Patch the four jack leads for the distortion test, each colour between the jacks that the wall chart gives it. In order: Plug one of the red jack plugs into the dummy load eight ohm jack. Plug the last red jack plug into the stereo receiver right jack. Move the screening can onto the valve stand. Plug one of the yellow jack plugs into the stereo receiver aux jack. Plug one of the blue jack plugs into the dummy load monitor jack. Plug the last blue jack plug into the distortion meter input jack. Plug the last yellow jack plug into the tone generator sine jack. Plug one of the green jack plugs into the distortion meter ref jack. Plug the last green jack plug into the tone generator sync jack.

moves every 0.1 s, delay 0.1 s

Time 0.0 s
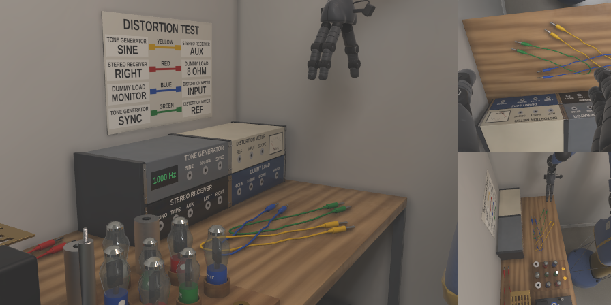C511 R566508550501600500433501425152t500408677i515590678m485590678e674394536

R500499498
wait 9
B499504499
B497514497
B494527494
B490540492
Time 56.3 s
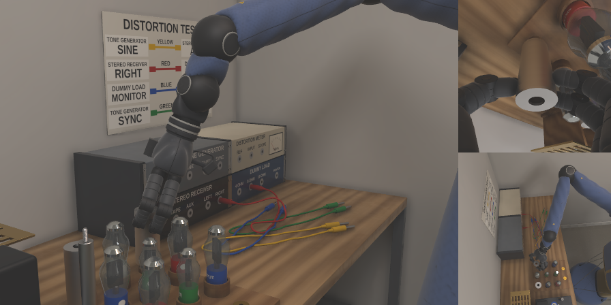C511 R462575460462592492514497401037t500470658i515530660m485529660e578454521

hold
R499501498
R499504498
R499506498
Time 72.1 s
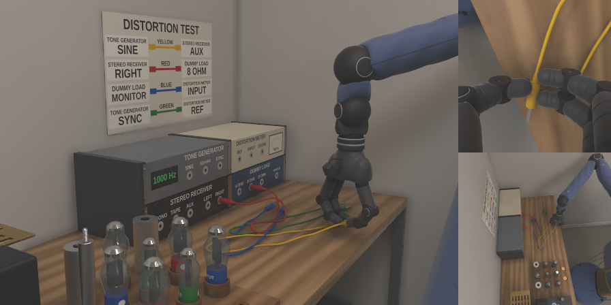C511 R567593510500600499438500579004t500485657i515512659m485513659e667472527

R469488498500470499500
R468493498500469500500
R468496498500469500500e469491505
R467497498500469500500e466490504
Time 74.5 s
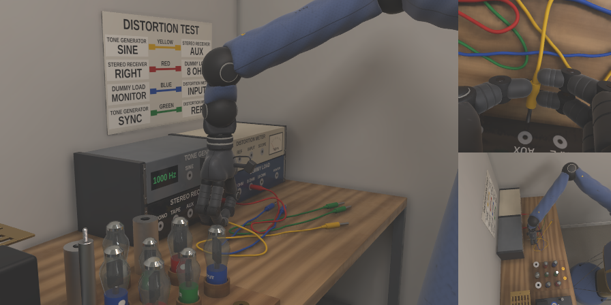C511 R496595515501600500455500411004t500485657i515512659m485513659e591458526

R500499499
R498499500
R495498502500499501500e496500499
R493497504
R492497505501499501500
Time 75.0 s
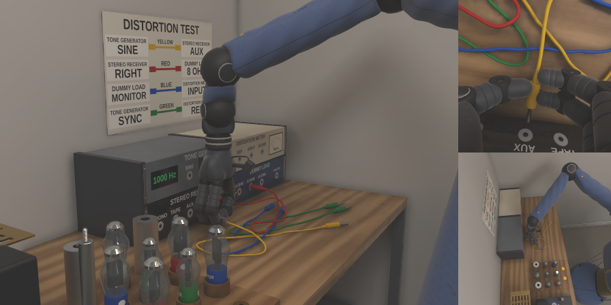C511 R494595516500600499455500411004t500485657i515512659m485513659e590458526

R492498504
R493498503
R494498502
R495498501
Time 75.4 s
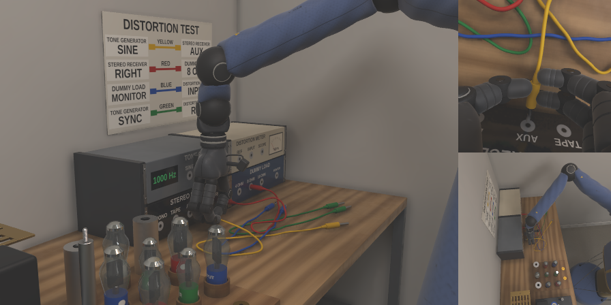C511 R491594519499600500456500410004t500485657i515512659m485513659e588458525

R496498501
R496499501
R496499501
R496498501
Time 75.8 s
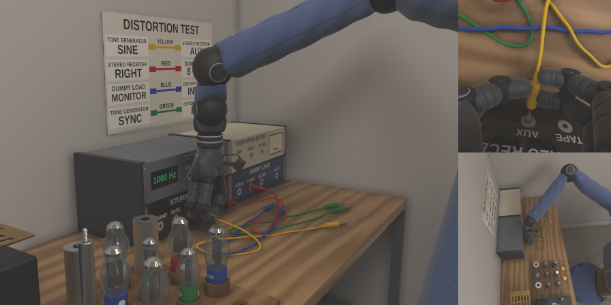C511 R489595520499600500456500410004t500485657i515512659m485513659e587458525

hold
hold
R500498499
hold
hold
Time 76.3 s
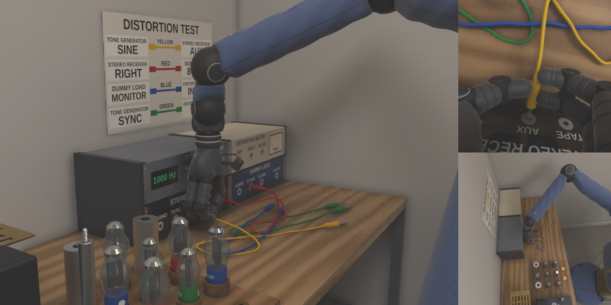C511 R488594520499600500456500410004t500485657i515512659m485513660e586458525

R497498501t500518489i500485492m500483491
R494497503500501500500t500519488i500484491m500483490
R492497503m500482490
R490497504t500519488i500483490
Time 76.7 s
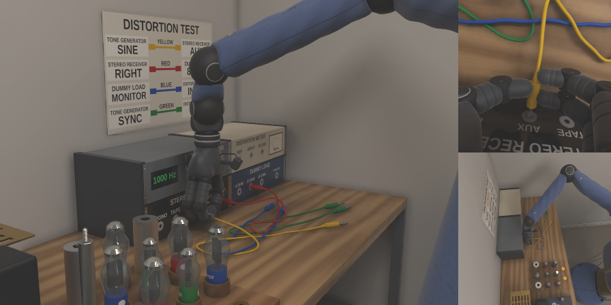C511 R488594521500600500455500411004t500486657i515512659m485513660e585458524

R490498504501500501500
R488498506502500503500
R486499508
R485499509501500502500e490501497
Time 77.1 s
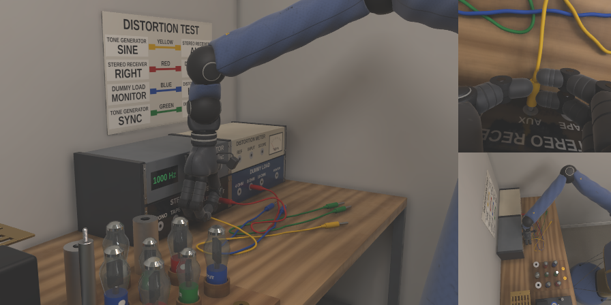C511 R485594522498600501455500411003t500486658i515511659m485512660e584459524

R488499507t500520486i500483491m500481490e492500497
Re495502499
R496499503500500499500
R500499500
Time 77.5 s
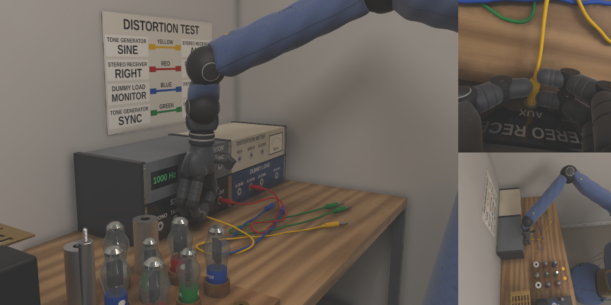C511 R483594523496600502455500411003t500486658i515511659m485512660e583459524

hold
R500499499
hold
hold
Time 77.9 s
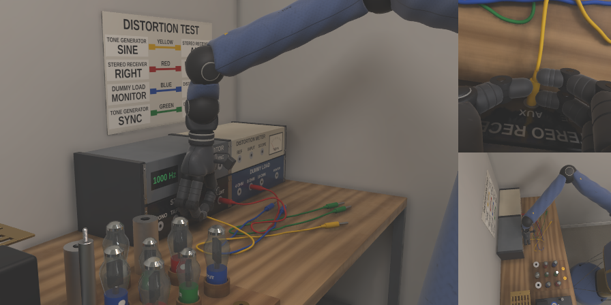C511 R483594523497600502454500411003t500486658i515511659m485512660e583458524

R499499499499499499500t500518487i500485492m500484491
R500499499499499498500t500508494i500495496m500494495
Rt500495500i500507500m500506499
Rt500490502i500511501m500510500
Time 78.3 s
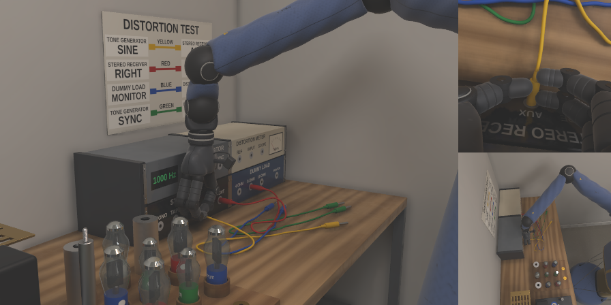C511 R483594523497600501455500411003t500486658i515512659m485512660e583458524

R502493498t500489502i500512502m500511501
R505487497499501499500t500493500i500507501m500507501
R514482497499504499500t500498499i500502500m500502500
R525482497500507499500
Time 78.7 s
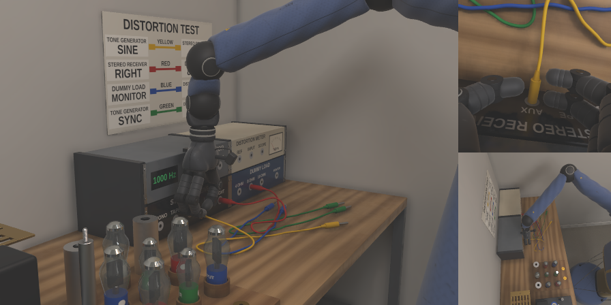C511 R485590523498600501454500411024t500476659i515523660m485523660e584457524

R537486498500512499500t500501500
R546490501500517499500e542499509
R549493508499523500500e546502509
R546494516499529500500e545505508
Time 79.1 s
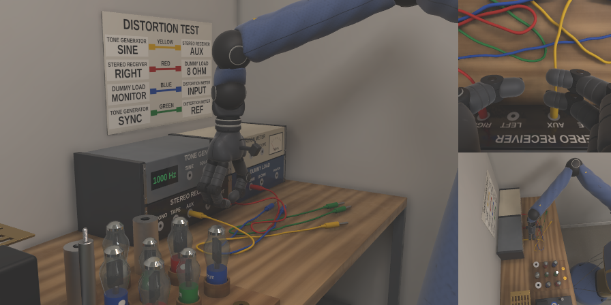C511 R502585523498600501436500423023t500476659i515522660m485522660e600454527

R540494523499532499500
R532495526499533499500
R525495530499534499500
R521494532500534500500e521509503
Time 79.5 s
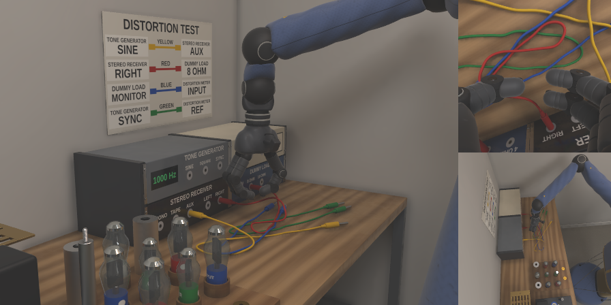C511 R518583534499600500407499462023t500476659i515522660m485522660e618457530

R519493533500534500500e518507502
R517493534500534500500e514508502
R514494534500532500500e509508502
R511494534500529500500e505508502
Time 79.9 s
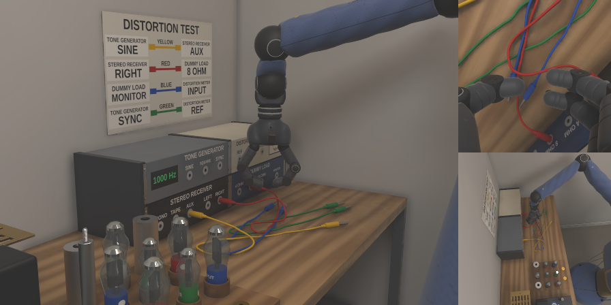C511 R527581550499600500401499513023t500476659i515522660m485522660e627460531

R507494529500524500500e501505501
R505495524501519500500
R503496516501513500500
R502497510501509500500
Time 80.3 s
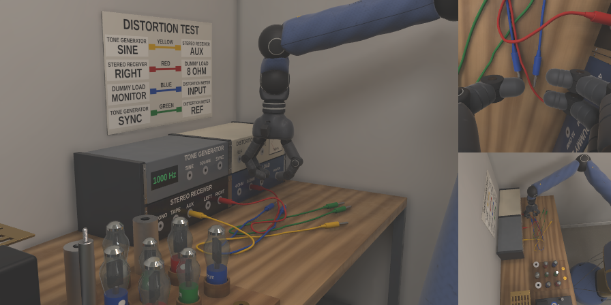C511 R530580562499600500411499545023t500476659i515522660m485522660e629461531

R501498504
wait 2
R500498498500500500500
R500499498
R498504497501500501500
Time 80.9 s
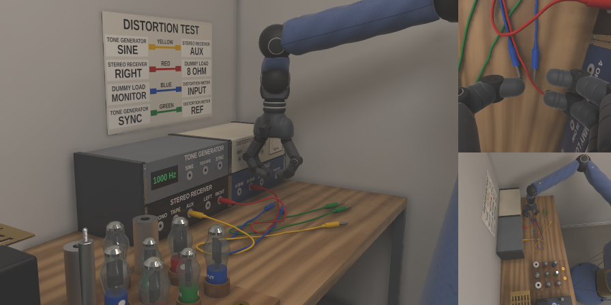C511 R530580564499600500414499550023t500476659i515522660m485522660e630462531

R496509495502500503500
R495517492503499506500
R493523489504499508500
R492526489505499508500e513519503
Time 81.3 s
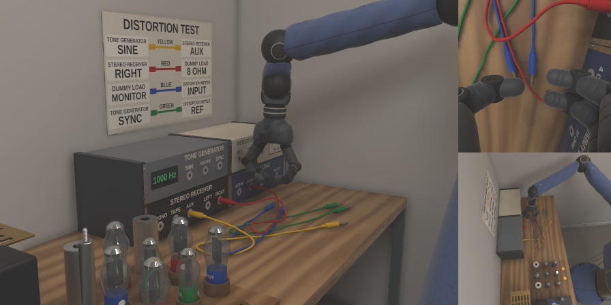C511 R529584563495600502414494550023t500476659i515522660m485522660e632465532

R493525491504499507500e512516502
R495520494502499505500
R498516496
R497510499501500501500
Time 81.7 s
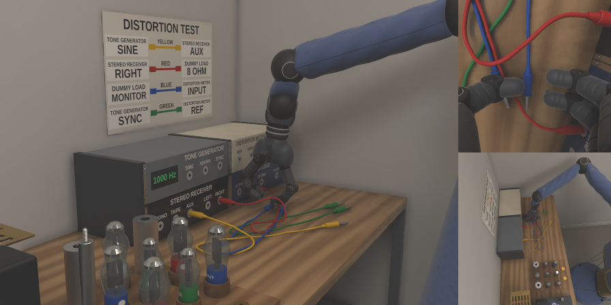C511 R526595559486599508414484548023t500476659i515522660m485522660e637471533

R495506501
R493506503
R493506504
R496509503t500498501
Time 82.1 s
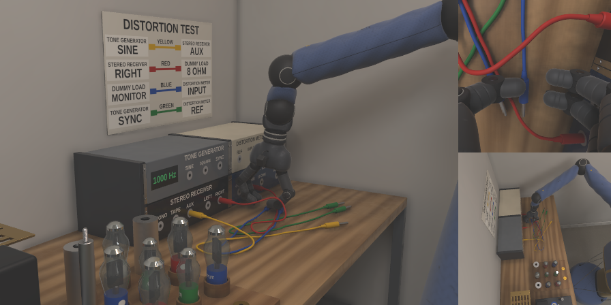C511 R523598560486599508414484548022t500478658i515522660m485522660e634473533

R499510501t500497503
R501509500t500495505
Rt500494506
R500508500500500501500t500493507
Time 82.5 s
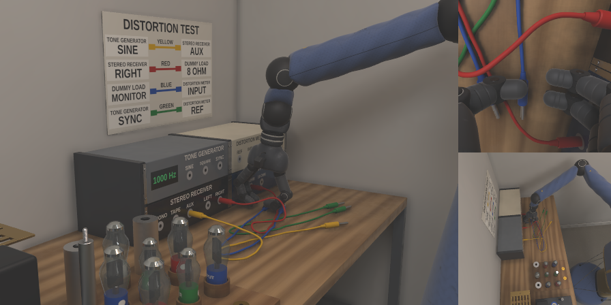C511 R522599561486599508414484548019t500480654i515522660m485522660e633474533

Rt500492509
R501507500t500497507i500496500m500496500
R504504500t500499506i500495500m500495500
R506501500t500499505
